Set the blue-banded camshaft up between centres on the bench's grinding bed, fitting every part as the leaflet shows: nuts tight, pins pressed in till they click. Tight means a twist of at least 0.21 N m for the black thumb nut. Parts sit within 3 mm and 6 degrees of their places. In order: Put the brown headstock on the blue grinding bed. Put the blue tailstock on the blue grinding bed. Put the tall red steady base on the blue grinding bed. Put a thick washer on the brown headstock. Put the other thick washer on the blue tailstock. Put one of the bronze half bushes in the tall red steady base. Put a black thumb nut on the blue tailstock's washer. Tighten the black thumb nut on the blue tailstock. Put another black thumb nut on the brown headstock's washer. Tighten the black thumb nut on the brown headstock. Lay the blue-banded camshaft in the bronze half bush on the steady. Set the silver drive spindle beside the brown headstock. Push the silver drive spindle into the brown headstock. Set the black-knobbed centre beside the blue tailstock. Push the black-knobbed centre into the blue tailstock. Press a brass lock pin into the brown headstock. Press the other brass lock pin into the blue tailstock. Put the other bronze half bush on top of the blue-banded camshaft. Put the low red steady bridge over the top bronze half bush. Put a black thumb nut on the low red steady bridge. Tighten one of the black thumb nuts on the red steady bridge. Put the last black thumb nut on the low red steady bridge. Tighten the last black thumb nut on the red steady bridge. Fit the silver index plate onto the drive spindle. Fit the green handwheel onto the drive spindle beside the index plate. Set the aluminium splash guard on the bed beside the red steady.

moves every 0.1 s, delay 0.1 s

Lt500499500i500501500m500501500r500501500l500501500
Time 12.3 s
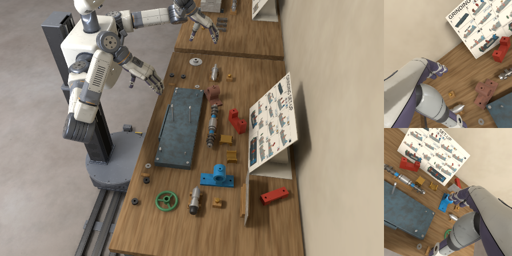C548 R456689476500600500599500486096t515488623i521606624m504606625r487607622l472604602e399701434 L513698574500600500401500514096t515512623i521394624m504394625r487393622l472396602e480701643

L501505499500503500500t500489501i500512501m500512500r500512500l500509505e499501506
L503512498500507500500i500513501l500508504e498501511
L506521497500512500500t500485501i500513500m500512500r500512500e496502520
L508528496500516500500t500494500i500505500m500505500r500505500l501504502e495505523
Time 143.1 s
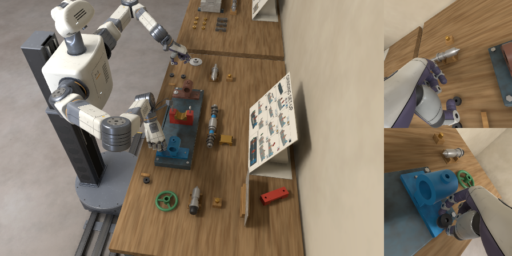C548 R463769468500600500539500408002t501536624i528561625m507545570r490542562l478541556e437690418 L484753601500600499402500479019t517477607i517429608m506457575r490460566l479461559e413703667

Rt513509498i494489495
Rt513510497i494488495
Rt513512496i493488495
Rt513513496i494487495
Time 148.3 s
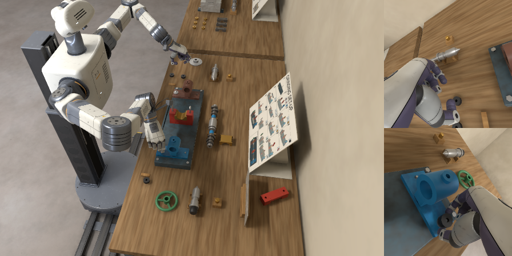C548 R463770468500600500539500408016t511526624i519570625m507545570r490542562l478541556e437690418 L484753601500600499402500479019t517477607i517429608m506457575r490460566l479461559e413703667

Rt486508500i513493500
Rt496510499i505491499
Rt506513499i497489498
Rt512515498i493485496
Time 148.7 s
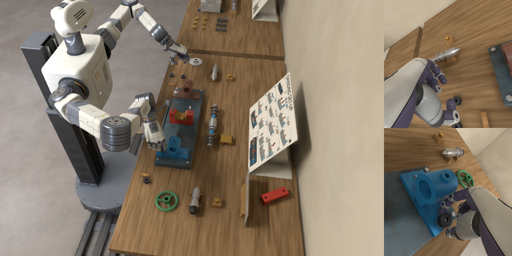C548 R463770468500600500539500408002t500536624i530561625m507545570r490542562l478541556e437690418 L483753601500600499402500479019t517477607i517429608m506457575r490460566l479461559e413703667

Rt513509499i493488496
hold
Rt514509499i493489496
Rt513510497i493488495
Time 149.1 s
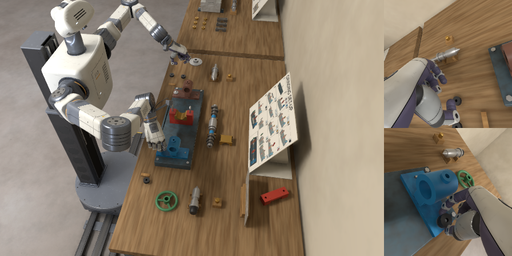C548 R463770468500600500539500408004t503535625i527562625m507545570r490542562l478541556e437690418 L483753601500600499402500479019t517477607i517429608m506457575r490460566l479461559e413703667

Rt514511496i493488494
Rt513512495i493487494
Rt513514495
Rt511515495i496485495
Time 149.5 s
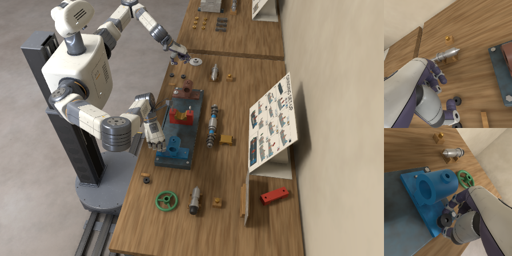C548 R463770468500600500539500408010t511531624i519565625m507545570r490542562l478541556e437690418 L484753601500600499402500479019t517477607i517429608m506457575r490460566l479461559e413703667

Rt509516495
Rt504500500i498500500
Rt502497500i499503500
Rt501495500i499504500
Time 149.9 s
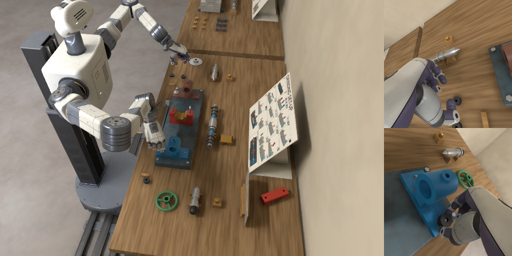C548 R463770468500600500539500408013t515529625i515568625m507545570r490542562l478541556e437690418 L483753601500600499402500479019t517477607i517429608m506457575r490460566l479461559e413703667

Rt498496500i502503500
Rt491499500i508500500
Rt485504500i514496500
Rt484508499i514493499
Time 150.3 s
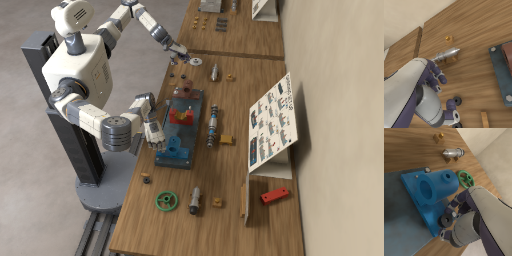C548 R463770468500600500539500408016t507526625i523569625m507545570r490542562l478541556e437690418 L484753601500600499402500479019t517477607i517429608m506457575r490460566l479461559e413703667

Rt491509499i508492499
Rt502512499i500490498
Rt510514499i494487497
Rt512514498i492485496
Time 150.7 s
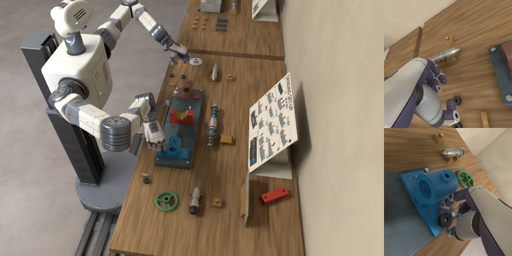C548 R463770468500600500539500408000t500537624i529560624m507545570r490542562l478541556e437690418 L484753601500600499402500479019t517477607i517429608m506457575r490460566l479461559e413703667

Rt513508499i494489497
Ri495490496
Rt514508498i494490495
Rt514510497
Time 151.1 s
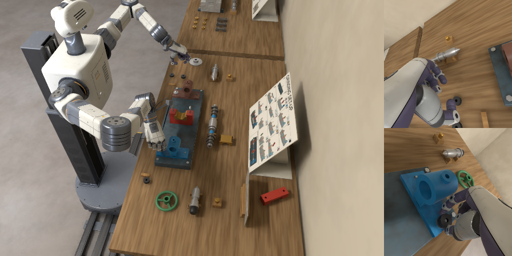C548 R463770468500600500539500408003t503535624i526561625m507545570r490542562l478541556e437690418 L483753601500600499402500479019t517477607i517429608m506457575r490460566l479461559e413703667

Rt514511496i493488495
Rt514512495i494488495
Rt514513495i495487495
Rt513515495i497486495
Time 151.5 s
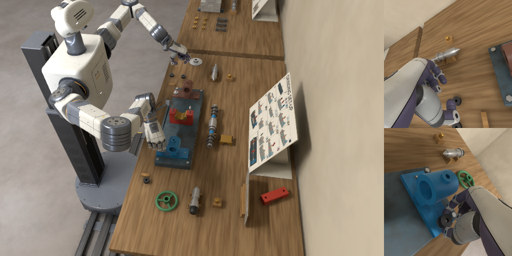C548 R463770468500600500539500408009t509531624i518565625m507545570r490542562l478541556e437690418 L484753601500600499402500479019t517477607i517429608m506457575r490460566l479461559e413703667

Ri499485496
Rt505498500i498502500
Rt504495500i498505500
Rt502495500i499505500
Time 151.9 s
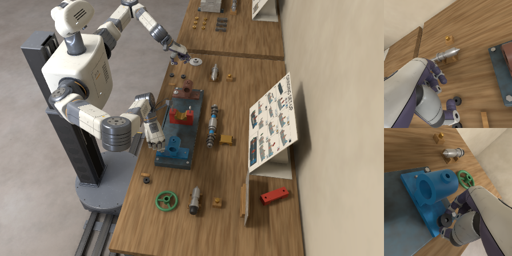C548 R463770468500600500539500408013t515528624i515568625m507545570r490542562l478541556e437690418 L484753601500600499402500479019t517477607i517429608m506457575r490460566l479461559e413703667

Rt494498500i505502500
Rt487502500i512498500
Rt484507500i515493500
Rt488509500i511492500
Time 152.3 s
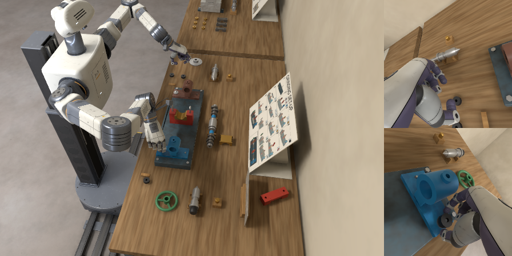C548 R463770468500600500539500408013t503528624i526568625m507545570r490542562l478541556e437690418 L484753601500600499402500479019t517477607i517429608m506457575r490460566l479461559e413703667

Rt498510500i503490499
Rt507513499i496488497
Rt512515498i492486496
Rt513509499i494489496
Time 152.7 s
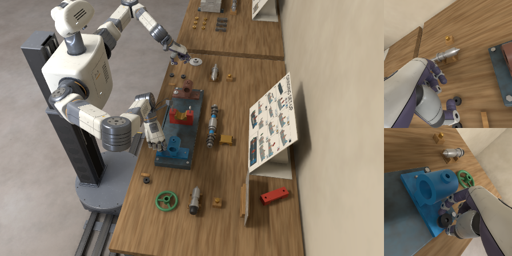C548 R463770468500600500539500408000t501537624i528560625m507545570r490542562l478541556e437690418 L484753601500600499402500479019t517477607i517429608m506457575r490460566l479461559e413703667

Ri495490496
Rt514508498i495490496
Rt514509497i493490495
Rt515510496i493489495
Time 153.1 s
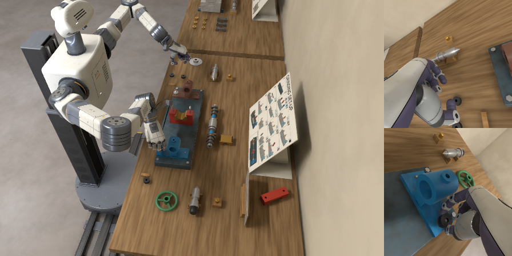C548 R463770468500600500539500408003t503535624i526561625m507545570r490542562l478541556e437690418 L484753601500600499402500479019t517477607i517429608m506457575r490460566l479461559e413703667

Rt515511496i493488495
Rt515513495i494487495
R499500500
Rt515515496
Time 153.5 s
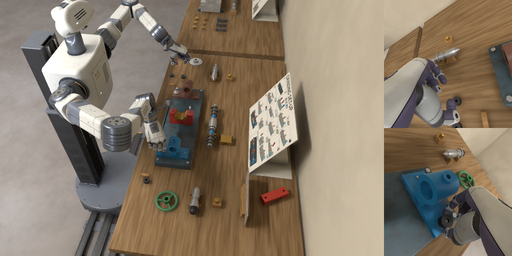C548 R464770468500600500539500408008t506531623i518564625m507545570r490542562l478541556e437690418 L484753601500600499402500479019t517477607i517429608m506457575r490460566l479461559e413703667

Rt510513496i499488496
Rt510505499i498496499
Rt509496500i497505500
Rt509495501i497506500
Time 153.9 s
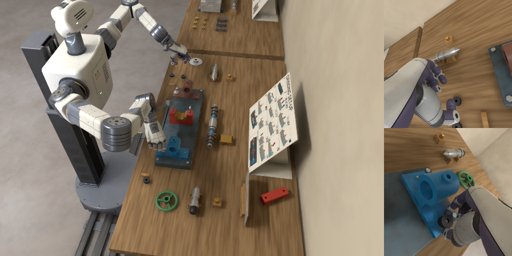C548 R464770468500600500539500408012t510529624i516566625m507545570r490542562l478541556e437690418 L484753601500600499402500479019t517477607i517429608m506457575r490460566l479461559e413703667

hold
Rt501498500i500502500
hold
Ri501500500
Ri500499500m500500501
Rt500499501m499499504r500498503l500500502
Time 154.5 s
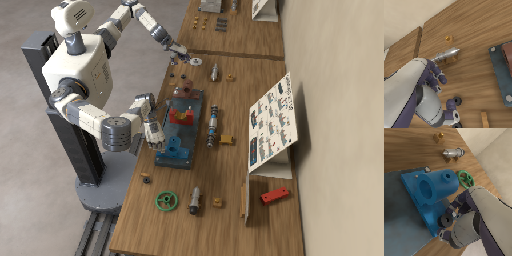C548 R463770468500600500539500408017t515525624i515570625m507545570r490542562l478541556e437690418 L484753601500600499402500479019t517477607i517429608m506457575r490460566l479461559e413703667

Rr500498504
Rt500504500i500497500m500499503l501498504
Rt500505500
Rt500506500i500496501m500500501
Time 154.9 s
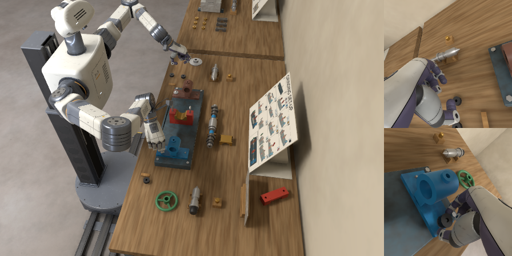C548 R463770468500600500539500408014t515527624i515569625m507543574r490540566l479539559e437690418 L484753601500600499402500479019t517477607i517429608m506457575r490460566l479461559e413703667

Rt500502500i500501500
Rt500504499i501496499l500500499
Rt501509497i502490497m500500497r500500498l500500498
Rt501514496i502486497r500500497l500500497
Rm500500497
Rt501514496i501487497m500500497r500500497l501500497
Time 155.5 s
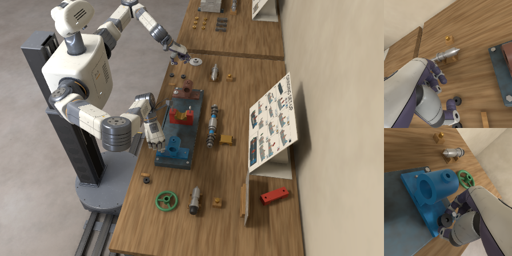C548 R463770468500600500539500408011t515529624i516567625m506544571r490540563l479539557e437690418 L484753601500600499402500479019t517477607i517429608m506457575r490460566l479461559e413703667

Rm500500497r500500497
Rt502514496m500500497l501501498
Rm500500497r500500497l500500498
hold
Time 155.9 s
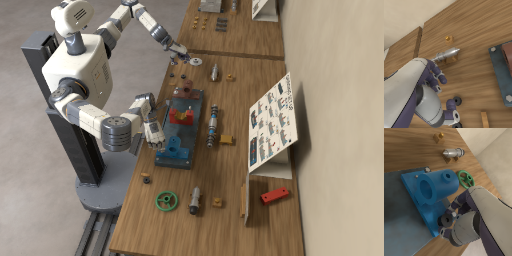C548 R463770468500600500539500408011t515529624i516567625m506544568r491540561l479539555e437690418 L484753601500600499402500479019t517477607i517429608m506457575r490460566l479461559e413703667

Rm500500497r500501497l500500498
hold
hold
Rm500501498r499501499l500501499
hold
hold
Rt503514496r500502499l500501499
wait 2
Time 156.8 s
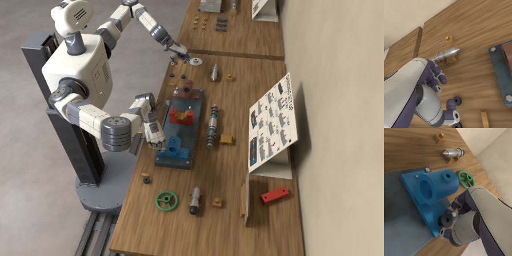C548 R463770468500600500539500408012t515529624i515567625m506545563r490543556l478541551e437690418 L484753601500600499402500479019t517477607i517429608m506457575r490460566l479461559e413703667

Rt500508498i501493498m500500501r500499501l500499501
Rt500496500i500504500m500500502r500498503l500499502
Rt498495500i502505500m500500503l501499503
Rt493497500i507503500m500500503r500499503
Rt487502500i513498500l501500502
Rt485507500i514493500m500500502r500500502
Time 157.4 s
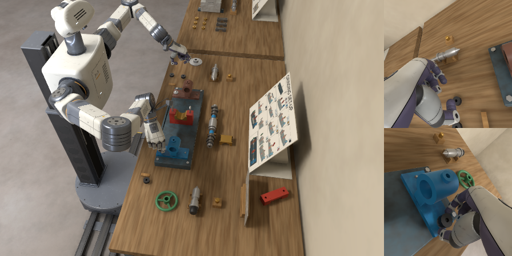C548 R463770468500600500539500408018t511525624i520571625m506545566r490540560l479540554e437690418 L484753601500600499402500479019t517477607i517429608m506457575r490460566l479461559e413703667

Rt489509500i509492500l500500501
Rt499511500i502491499m500500502l500500501
Rt508514499i495488497r500500501
Rt512515498i492485496l500500501
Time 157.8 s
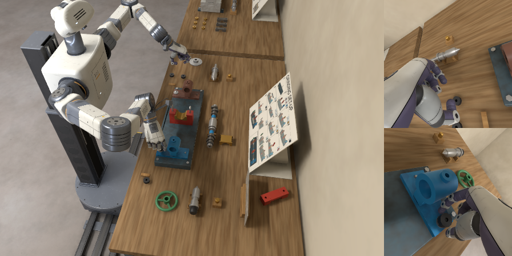C548 R463770468500600500539500408002t499535624i531561625m506545568r490541561l479540555e437690418 L483753601500600499402500479019t517477607i517429608m506457575r490460566l479461559e413703667

Rt513508499i494489497r500500501
Ri494490497
Rt514508498i494490496m500500501
Rt515509497i493490495
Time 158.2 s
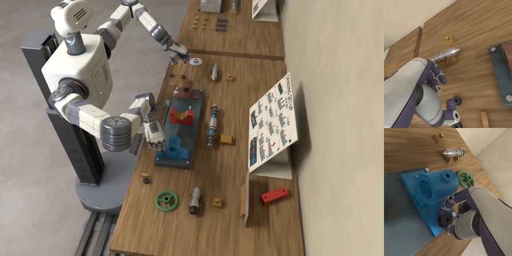C548 R463770468500600500539500408002t501536624i528560626m506545569r490541562l478540556e437690418 L483753601500600499402500479019t517477607i517429608m506457575r490460566l479461559e413703667

Rt516510497i493490495l501500501
Rt517510496i493489495r500500501
Rt518511497i493488496
Rt517511497i495487496
